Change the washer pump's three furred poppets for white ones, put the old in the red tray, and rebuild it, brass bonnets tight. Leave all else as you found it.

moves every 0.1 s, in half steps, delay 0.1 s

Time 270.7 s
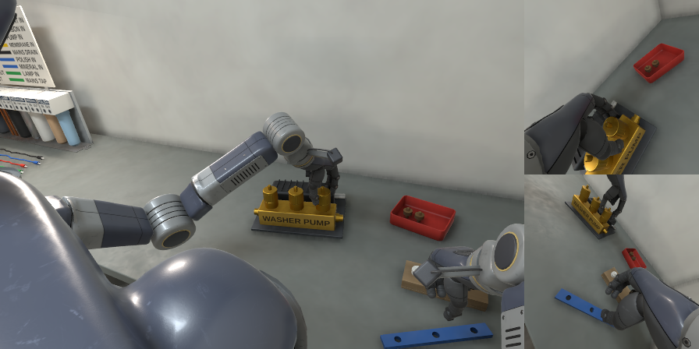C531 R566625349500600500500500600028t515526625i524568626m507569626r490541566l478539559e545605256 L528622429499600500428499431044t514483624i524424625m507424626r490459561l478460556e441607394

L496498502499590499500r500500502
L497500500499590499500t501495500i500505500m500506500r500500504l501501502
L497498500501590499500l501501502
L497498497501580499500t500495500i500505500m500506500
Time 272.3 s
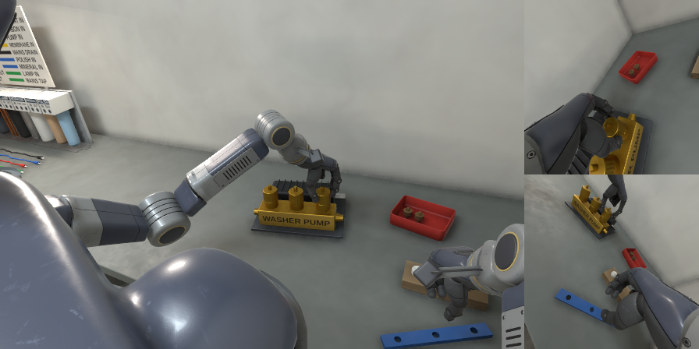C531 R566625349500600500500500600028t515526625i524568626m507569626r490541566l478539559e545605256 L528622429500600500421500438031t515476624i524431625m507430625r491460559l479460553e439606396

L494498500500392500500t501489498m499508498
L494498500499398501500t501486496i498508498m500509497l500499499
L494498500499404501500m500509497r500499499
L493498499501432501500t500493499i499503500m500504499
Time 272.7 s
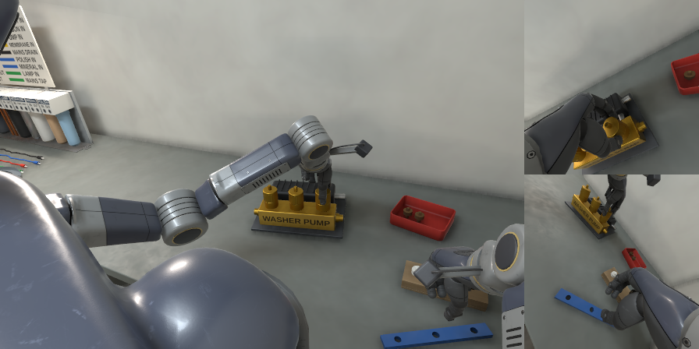C531 R566625349500600500500500600028t515526625i524568626m507569626r490541566l478539559e545605256 L528622429501600500491500400031t515476624i524431625m506430625r490459557l478459552e453599388

L494498497501472501500t499500500i501499500m499499500r500500501l500501500
L493498499499520501500t500501500i501498500m500498500r500501501
L493498499497564500500t500503500i500497500m500497500e451546534
L494500500499588499500t500504500i500497500m500496500
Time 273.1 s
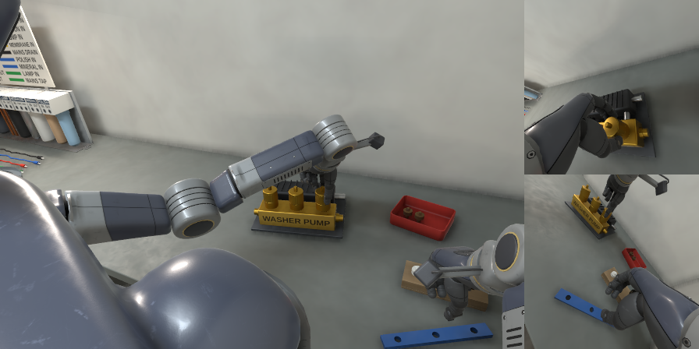C531 R566625349500600500499500600028t515526625i524568626m507569626r490541566l478539559e545605256 L528622429500600500513500401034t515477624i525429625m506428625r490459557l478459551e458594385

L497500500500600500500i500497500
L499498499500606500500i500498500r500500502l501500501
L499498499500608500500r500502503l501501505
L499498499500608500500t500501500i499499500r500500505
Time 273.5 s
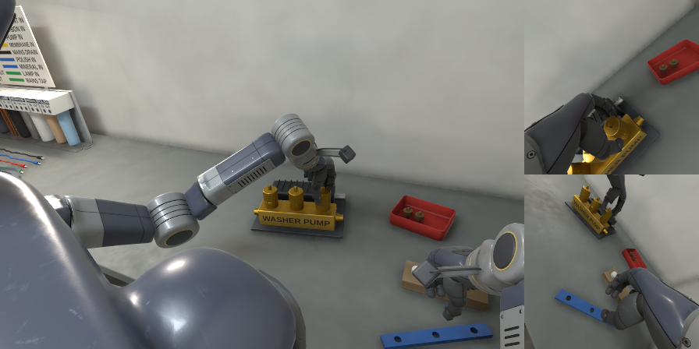C531 R566625349500600500499500600028t515526625i524568626m507569626r490541566l478539559e545605256 L528622429499600500443500418042t515481624i525425625m506424626r490459558l478459552e443605393

L497498500499606499500r500500504
L496498502499604499500t500495500i500505500m500505500r500499505l500501504
L497498500499602499500t500495500i500505500
L499498499499594499500i500505500m500506500
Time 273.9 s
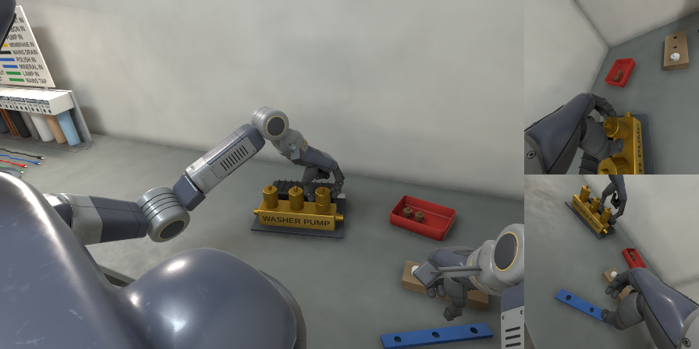C531 R566625349500600500500500600028t515526625i524568626m507569626r490541566l478539559e545605256 L528622429499600501401499485040t515481624i524426625m506425626r490460564l479461557e438603399

L499498499500556497500t500496500i499500500m500501500
L497496497500510497500t500491498i499505499m500505498r500500499l500499499
L496498499500458500500t501478494i499511497m500510496r500500497l501499498
L496500499500418500500t502470490i499514496m499514494l501499497
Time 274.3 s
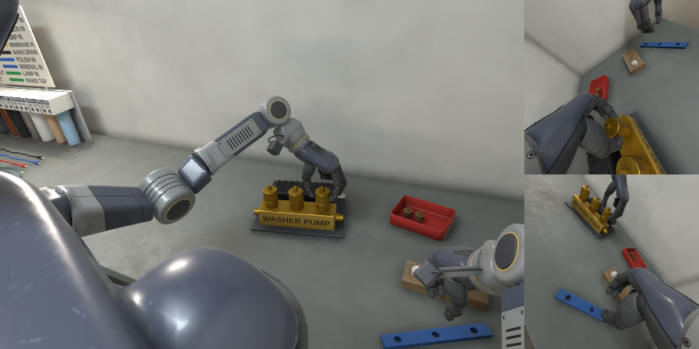C531 R566625349500600500499500600028t515526625i524568626m507569626r490541566l478539559e545605256 L528622429500600500404500527033t516477624i523430625m506429625r490460566l478461559e442596401

L496498499500400500500t503473491i499512497r500500497e477546486
L497498500500396500500t503475492i498512497m499514495r500500497l500500498
L497498500500394500500t503477493r500500497l500500498
L497498500500394500500t502479494i499511497m500513496r500500497l500500498
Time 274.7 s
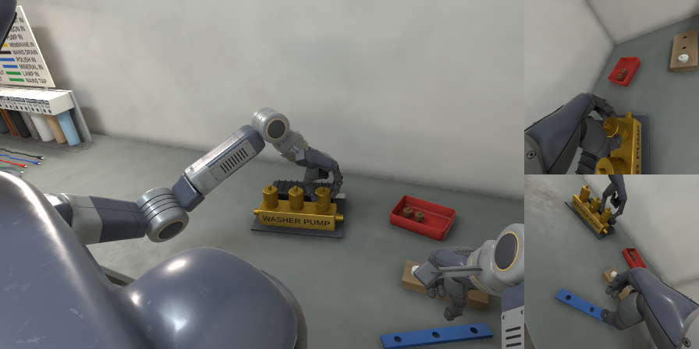C531 R566625349500600500500500600028t515526625i524568626m507569626r490541566l478539559e545605256 L528622429500600500409500459030t515475624i524431625m506430625r490460562l479460556e438606397

L497498500500392500500t502481495i499510498m500512497r500500497l500499498
L494498500500390500500t502483495i499509498m500510497l500499498
L494498500500396500500t501484496i499508498r500499498l500499498
L496498499500402500500t501486496m500509497l500499498
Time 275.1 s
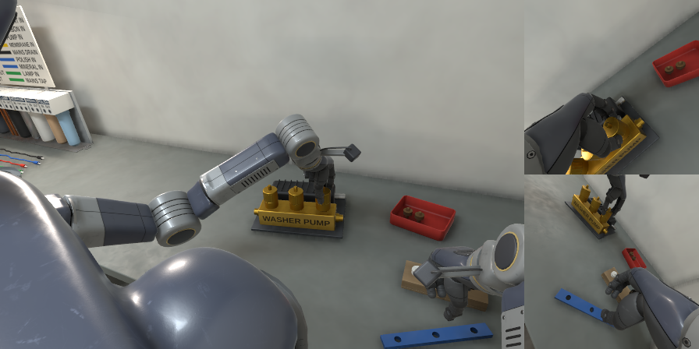C531 R566625349500600500500500600028t515526625i524568626m507569626r490541566l478539559e545605256 L528622429500600500469500405030t516475624i524431625m506430625r490460558l479459553e448603391

L496498499500426500500t500493499i499504500m500505499l500500499
L494498497500464500500t500499500i500499500m500500501r500501501l500501501
L494498497500512500500t500501500i500498500m500498500
L494500500499558501500t500502500i500497500m500497500e457542531
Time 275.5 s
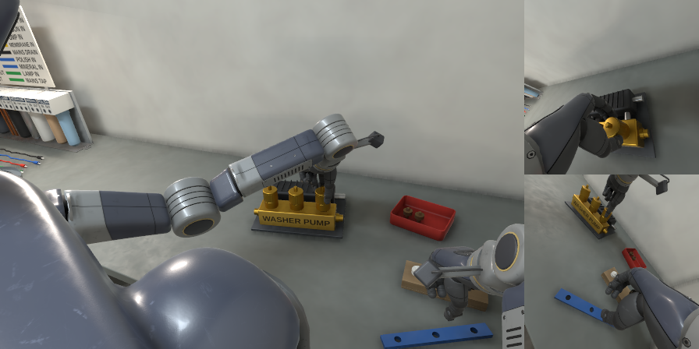C531 R566625349500600500499500600028t515526625i524568626m507569626r490541566l478539559e545605256 L528622429500600500521500402032t516477624i524430626m506429626r490459557l478459552e459592385

L494500500500584500500t500503500i500497500m500497500
L497500500499598499500t499505500i500496500m500496500r500500502l501500502
L499498499499606499500t499504500r500500503l500500503
L499498499500608500500i500499500m500499499r500501503l500500503
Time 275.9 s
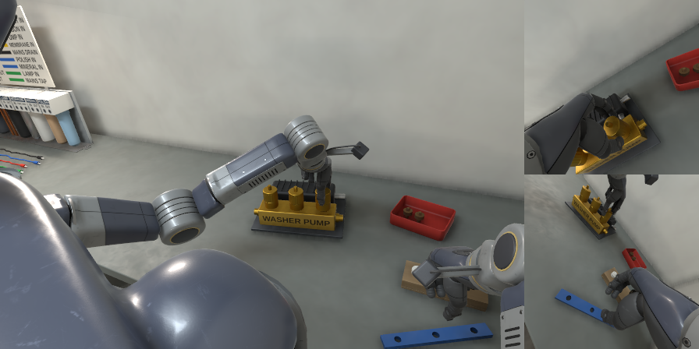C531 R565625349500600500499500600028t515526625i524568626m507569626r490541566l478539559e545605256 L528622429500600500465500406040t516480624i524426625m506425626r491460559l478460553e447603392

L497498500500608500500r500500502l500500503e455506529
L497496500499606499500t499500500r500500502
L497496500500604497500t499495500i500504500m500504500r499499504l501501503
L497498500500604497500i500505500
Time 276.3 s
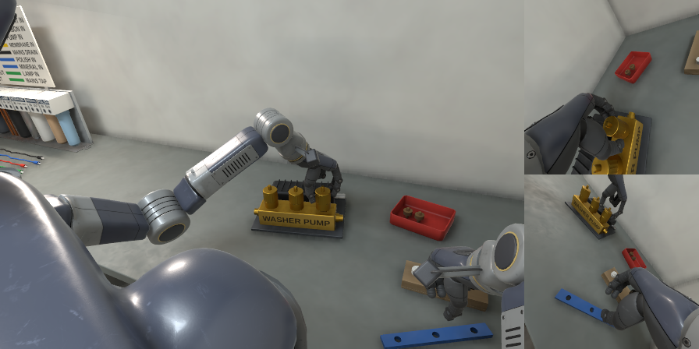C531 R566625349500600500499500600028t515526625i524568626m507569626r490541566l478539559e545605256 L528622429498600500407499462043t516482624i524424625m506424625r491460562l478460557e438605398

L497498500499600499500t500495500i500505500m500504500
L499496499499564499500t500496500i500505500m500505500r500500501
L497496497499520499500i499502500m500502500
L496498499500466500500t501485496i499506498m500506498r500500498l500500498
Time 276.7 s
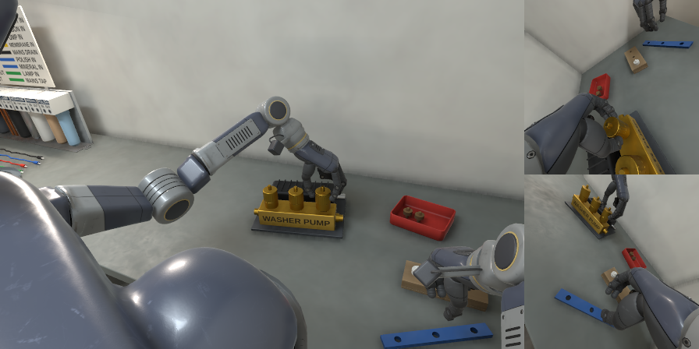C531 R566625349500600500500500600028t515526625i524568626m507569626r490541566l478539559e545605256 L528622429499600500404499528033t515478624i524430626m506429625r490460566l479461559e442595401

L496498499500422500500t502473492i498511497m500510496r500500497
L496498499501404499500t503475492m500511496r500500497l501500497
L497498500501398499500i499513497m499513496r500500497
L497498500500396500500t503478494i499513497r500500497l501499498
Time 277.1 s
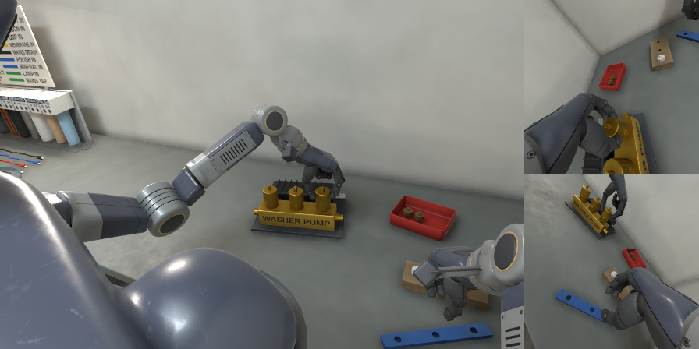C531 R566625349500600500499500600028t515526625i524568626m507569626r490541566l478539559e545605256 L528622429499600500402500482030t515474624i524430625m506429625r490460563l479461557e438604399

L497498500499394499500t502480494i498512497r500500497l500500498
L497498500500390500500t502481495i498511498m500511497r500500497l500500498
L497498500500390500500t502484496i498509498m500509497r500499497l500500498e562462473
L497498500500394500500t502486496i499508498m500508497l500499498
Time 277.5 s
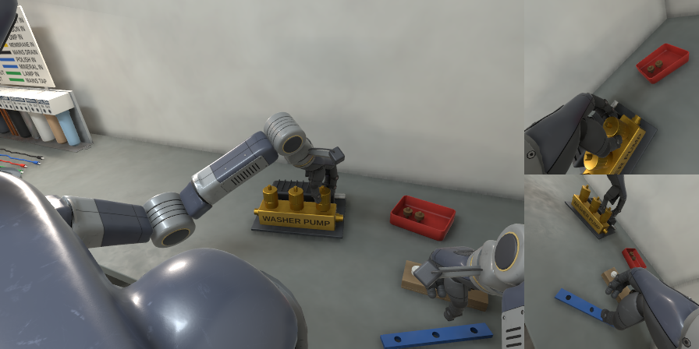C531 R566625349500600500500500600028t515526625i524568626m507569626r490541566l478539559e545605256 L528622429500600500446500416030t515475624i524431625m506429625r490460560l479460554e444605393

L496498499500400500500t501488497i499507498m500507498r500499498l500499498
L496498499500420500500t501493499i499504499m500504499r500500499l500500499
L496498499500458500500t500498500i500501500m500501500r500500501l500501501
L494498497500502500500t500501500i500499500m500499500
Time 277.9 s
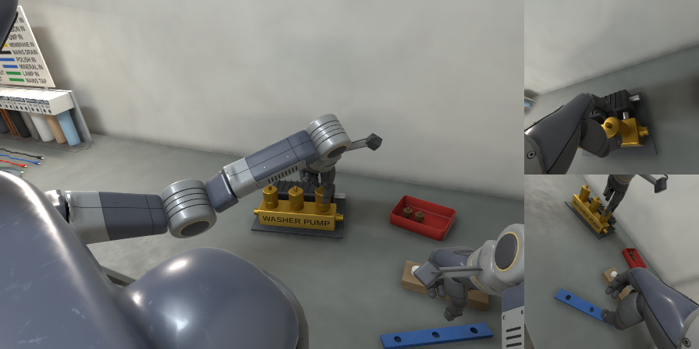C531 R566625349500600500499500600028t515526625i524568626m507569626r490541566l478539559e545605256 L528622429500600500516500401031t515476624i524431625m506429625r490459557l478460552e458593386

L494498500500548500500t500502500i500497500m500497500r500500501
L494498500500580500500t500503500i499497500m500497500
L496498499500590500500t499505500i500495500m500495500r500501501l501500501e436550538
L499498499500590500500t500504500i500497500m500498500r500500503l500500503
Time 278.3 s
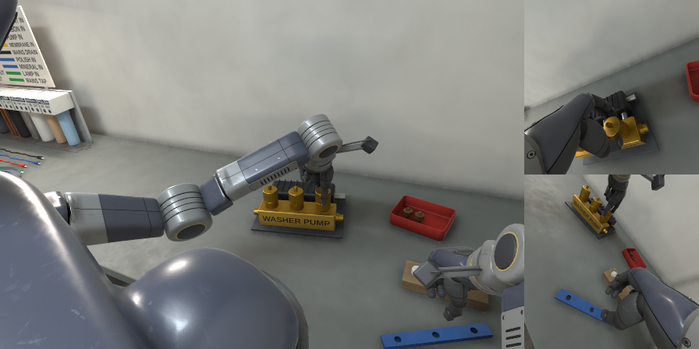C531 R566625349500600500499500600028t515526625i524568626m507569626r490541566l478539559e545605256 L528622429500600500488500401037t515478624i524427626m506426625r490459558l478460553e452599389

L499498499499590499500i500498500r500500504l500500503
L499498499499590499500r500501503l500500503
L497500500500590497500m501500500r500500502
L496498502500590497500r500500502l501500502
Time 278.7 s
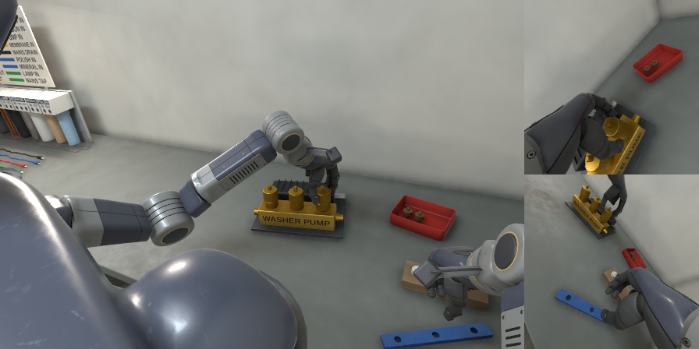C531 R566625349500600500499500600028t515526625i524568626m507569626r490541566l478539559e545605256 L528622429499600500427499432043t515482624i524424626m506424625r490460562l478461557e440606396

L496498502500590500500r500500502
L497498500500592500500t500495500i500506500m500505500r500500503l500500502
L499498499500592500500
L499498499500576497500t500495500i499506500m500506500l500500501
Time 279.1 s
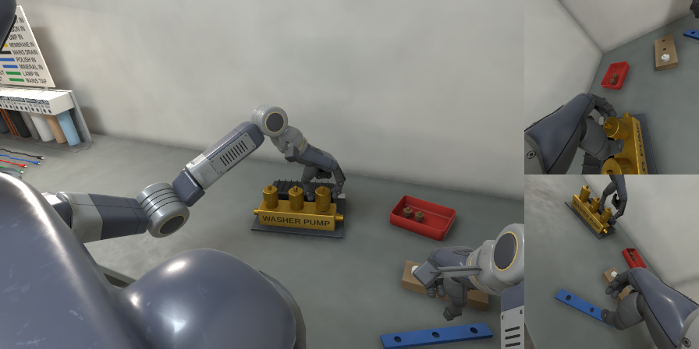C531 R566625349500600500499500600028t515526625i524568626m507569626r490541566l478539559e545605256 L528622429499600500400499495041t515481624i524426626m507425626r490460565l479461559e438602400

L497496497500540497500t500496500i499501500m500504500
Lt500491499i499505499m500504499r500499499l501500499
Lt501479494i499510497m499509496r500500497l500500497
Lt502473491i499513496m499513494l501500497
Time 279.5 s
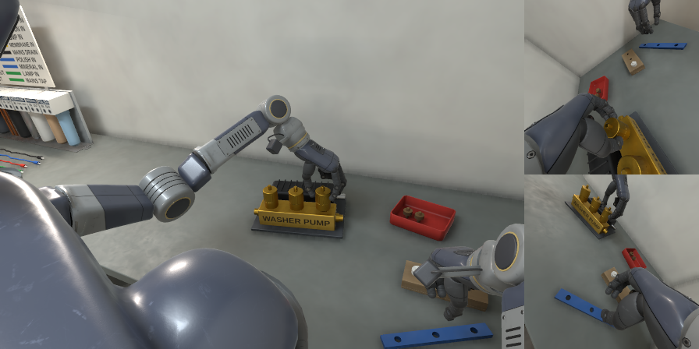C531 R566625349500600500499500600028t515526625i524568626m507569626r490541566l478539559e545605256 L528622429500600500405500530033t515477625i523430626m506430626r490460566l479461560e442594401

L496498499500484500500t501480494i499510497m500510496r500500497
L497498500500444500500t501483495i499509498m500509497r500500497l501499498
L497498500500410500500i499508498m500508497r500500497l500500498
L496498499500398500500t502484496i499507498r500500497l500500498
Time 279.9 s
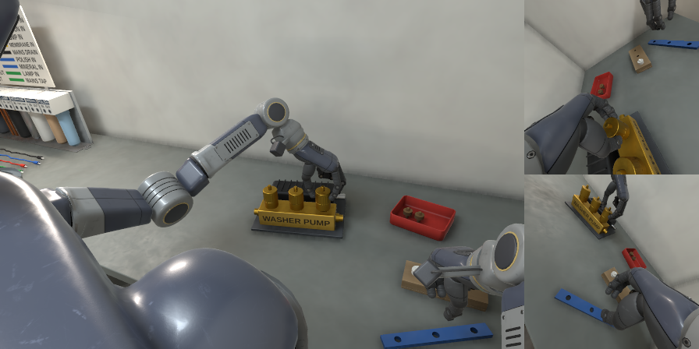C531 R566625349500600500499500600028t515526625i524568626m507569626r490541566l478539559e545605256 L528622429500600500401500511030t515476624i524432625m506430625r491460562l479460556e440599401

L496498499500396500500t502485496r500500497l500500498e500522483
L497498500500394500500i498508498l500499498
L497498500500392500500t502484496i498509498m500510497r499499498l500499498
L496498499500390500500t502482495i498510498l500499498
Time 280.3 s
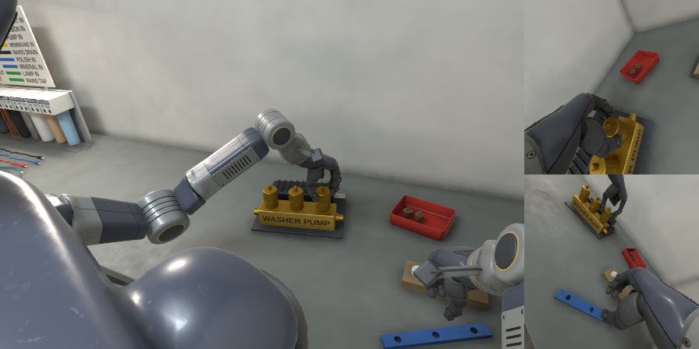C531 R566625349500600500500500600028t515526625i524568626m507569626r490541566l478539559e545605256 L528622429500600500423500437030t515475624i524431625m506430625r491460559l479460553e439605396

L496498499500392500500m500510497r500499499
L494498500500398500500r500499499l500499499
L494498500499406501500t501485496i499509498m500509497
L494498497499436501500t500493499i499504499m500503499
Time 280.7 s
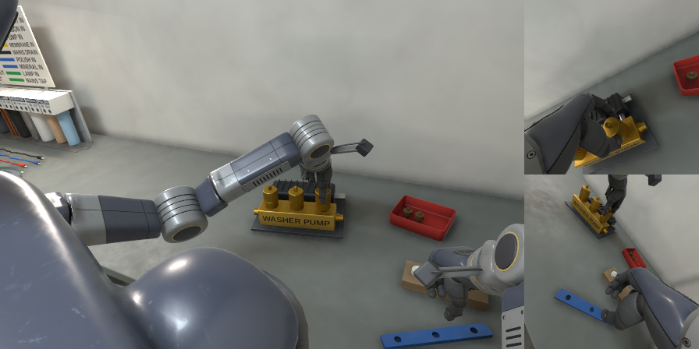C531 R566625349500600500500500600028t515526625i524568626m507569626r490541566l478539559e545605256 L528622429501600500493500400030t515475624i524431625m506430625r490459557l478459551e453598389

L494498497t499500500i500499500m500499500r500501501l500501500
L496498499500526500500t500502500i500498500m500498500e481516517
L494498500500568500500t500503500i500497500m500497500
L494500500500592500500t500504500i500496500m500496500
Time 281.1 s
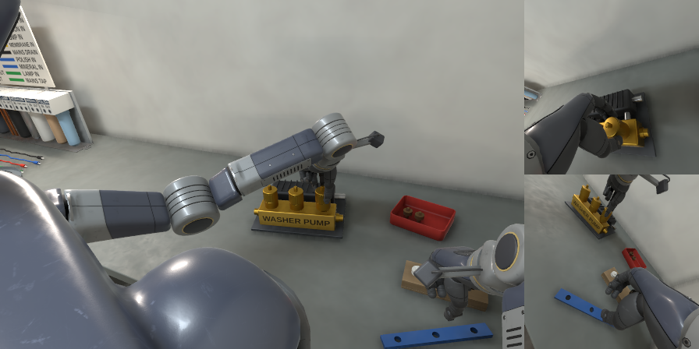C531 R566625349500600500499500600028t515526625i524568626m507569626r490541566l478539559e545605256 L528621429500600500512500401034t516477624i524429625m506428625r490460557l478459551e457593387

L496500499500602500500m500497500
L499498499499606499500r500500502l501501503
L499498499499608499500t500501500i500499500r500500504
L499498499499608499500t500501500r500501504l501502504
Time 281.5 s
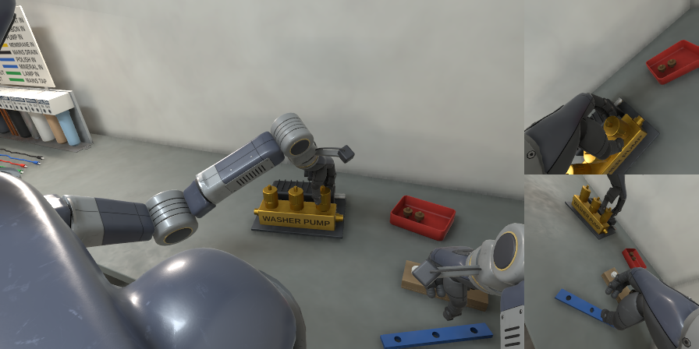C531 R566625349500600500499500600028t515526625i524568626m507569626r490541566l478539559e545605256 L528622429499600500433499426041t515481624i524425625m506424625r490460559l478460553e440606396

L497496500499606499500r500499504l500501505e478482529
L497496500500604497500t500495500i500505500m500505500r500500505l500500505
L497498500500602497500t500495500
L499498499499590499500i500505500m500505500
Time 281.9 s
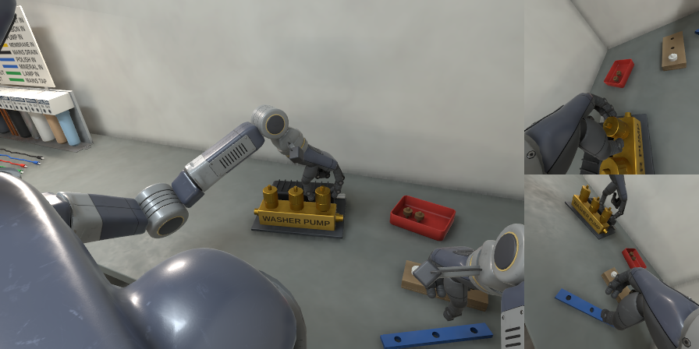C531 R566625349500600500500500600028t515526625i524568626m507569626r490541566l478539559e545605256 L528622429499600500401499488040t515480624i524426625m506426625r490460564l479461558e438602400

L499496499499552499500t500497500i499500500m501500500
L497496497500504497500t500491498i499505499m500504499r500500499l500500499
L496498496500452500500t501476493i498512497m500510496r500500497l500500497e487544485
L496500499500416500500t503466488i498517495m499516494l501500497
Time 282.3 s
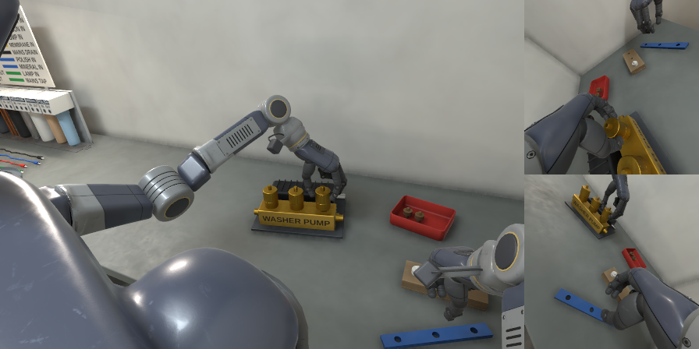C531 R566625349500600500499500600028t515526625i524568626m507569626r490541566l478539559e545605256 L528621429500600500403500526033t515477624i524430625m506429625r490460566l479461559e441595402

L497498500500398500500t504470490i498515496r500500497
L497498500500392500500t505472491i498515496r500500497l501499498
L497498500500392500500t504475492i498514496m500514495r500500497l501500498
L497498500500392500500t504478494i499512497m500511497r500500497l500500498
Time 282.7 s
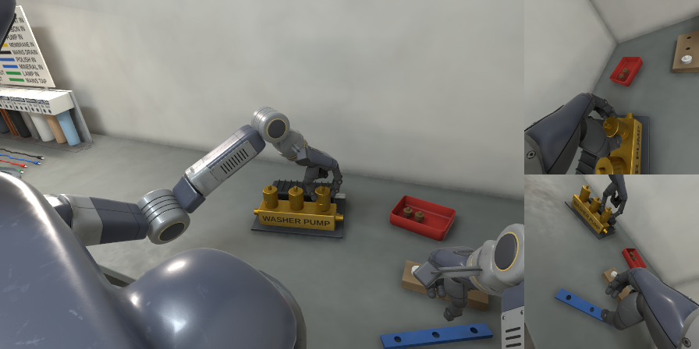C531 R566625348500600500500500600028t515526625i524568626m507569626r490541566l478539559e545605256 L528622429500600500410500455029t514475624i524431625m506430625r491460562l479460556e439606397

L497498500500390500500t503481495i499511498m500510498r500500497l500500498
L497498500500392500500t502483496i499510498m500509498l500500498
L496498499500398500500t502486496i498509498m500508497r499499498l500499498
L496500499500404500500t501489497i498506498m500506498
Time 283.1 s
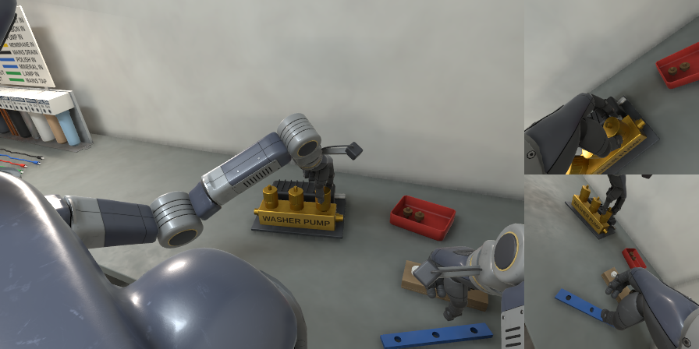C531 R566625349500600500499500600028t515526625i524568626m507569626r490541566l478539559e545605256 L528621429501600500472500404030t515475624i524431625m506430625r491460559l479460553e449602390

L496500499501432501500t500495499i499503499m500503499r500499500
Lt500499500i501500500m500499500r501501501l500501501
L494498500499522501500t500501500i501499500m500498500
L494498500497564500500t500503500i500497500m500497500
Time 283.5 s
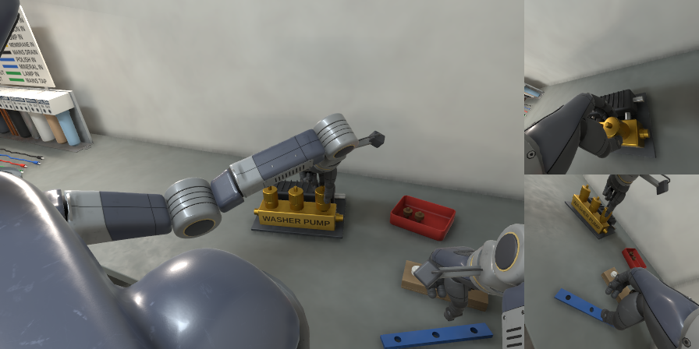C531 R566625349500600500499500600028t515526625i524568626m507569626r490541566l478539559e545605256 L528621429500600501521501402032t515476624i524430625m506429625r491460558l479460552e459592384

L496500499499588499500t500504500i500496500m500496500e436560535
L496500499501600499500t499505500i500495500m500496500r500500502l500500502
L497498500500606500500i499497500m500498500r499500504
L499498499499608499500t500502500r499500503l500499504
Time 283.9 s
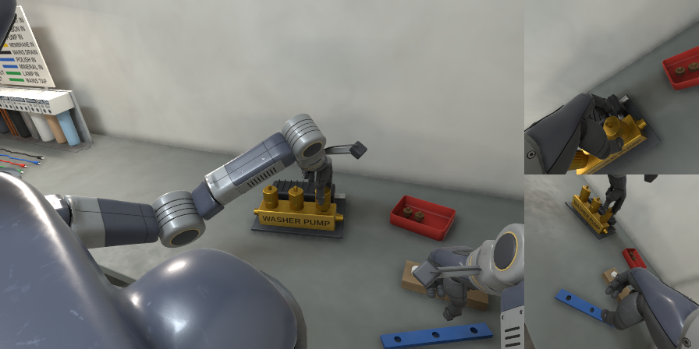C531 R566625349500600500499500600028t515526625i524568626m507569626r490541566l478539559e545605256 L528622429500600500461500408041t516481624i525425625m506425625r491461559l478461554e447604391

L499498499499608499500r500500502l500500503
L497498500499608499500r500500502
L497496500500608497500t500495500i500505500m500505500r500499504l501501503
L499496501500606497500
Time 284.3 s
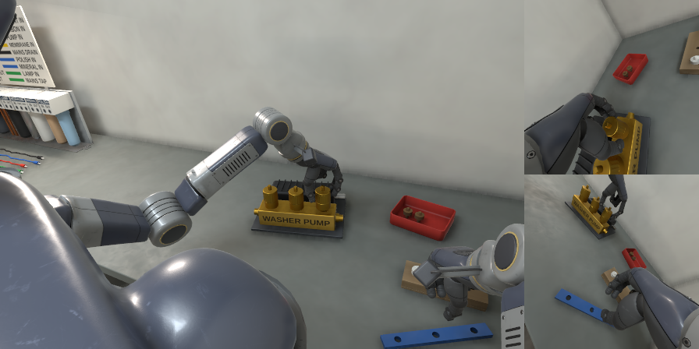C531 R566625349500600500500500600028t515526625i524568626m507569626r490541566l478539559e545605256 L528622429499600500406499467044t515483624i524424625m506424625r490461563l478460557e439605397

L497496500499592499500i500505500m500505500
L497496497499552499500t500496500i500504500m500504500
L497498497500504497500i500501500m501500500
L496498499500452500500t500498499i500502499m500502499
